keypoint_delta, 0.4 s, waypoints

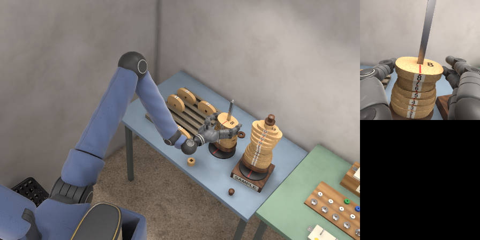R 332 1422 1335, 74 0 67, 66 -11 -74, 112, tips 0 -67 177, 15 73 178, -15 63 180. Base. Camera 1645, 5 73 68, 100 -7 0

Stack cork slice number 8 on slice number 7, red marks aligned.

R486494492512503487490505508t500506501i500499500m500492500 B500500500
